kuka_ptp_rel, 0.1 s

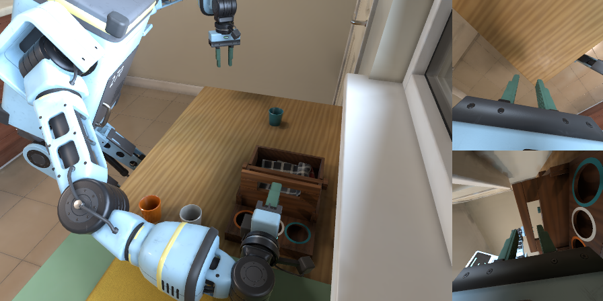R joints 66 50 -25 52 143 -91 -6, 562 -395 122, 23 97 -1, 0 -1 -100, 38. L joints 127 68 -98 130 91 -87 -8, 396 292 131, -1 -1 -100, -94 -35 1, 35. Torso joints 360. Base. Camera 497 -852 605, -7 78 -62, 100 8 0

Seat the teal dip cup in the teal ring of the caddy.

R: PTP_REL {A1 -0.01, A2 2.62, A3 -0.15, A4 6.43, A5 -1.12, A6 3.53, A7 1.82}
R: GRIP(41.2)
L: PTP_REL {A1 -0.06, A2 0.06, A3 -0.04, A4 0.04, A5 -0.07, A6 0.06, A7 -0.02}
